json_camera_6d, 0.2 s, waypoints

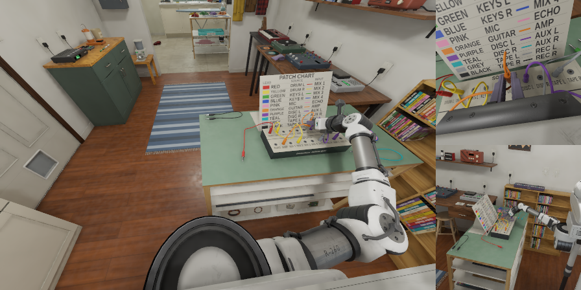R 474 -115 739, -10 -18 98, 99 -9 9, 12. Base. Camera 1356, 0 -66 -75
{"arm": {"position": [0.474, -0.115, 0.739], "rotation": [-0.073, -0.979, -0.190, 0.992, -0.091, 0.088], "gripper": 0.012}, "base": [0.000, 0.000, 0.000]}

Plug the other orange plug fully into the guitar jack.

{"arm": {"position": [0.474, -0.114, 0.743], "rotation": [-0.070, -0.978, -0.195, 0.992, -0.089, 0.091], "gripper": 0.000}, "base": [0.000, 0.000, 0.000]}
